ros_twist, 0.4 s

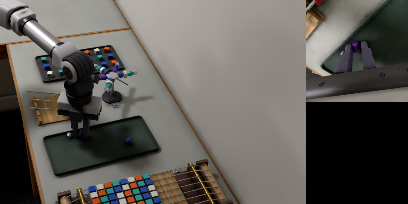R 639 -77 21, 0 0 -100, 78 -62 0, 19. Base. Camera 279 -969 930, 43 64 -64, 86 -50 7

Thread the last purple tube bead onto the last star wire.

twist: {linear: {x: 0.002, y: 0.001, z: -0.006}, angular: {x: 0.00, y: 0.00, z: 0.00}}
gripper: {position: 0.000}
cmd_vel: {linear: {x: 0.000, y: 0.000}, angular: {z: 0.000}}
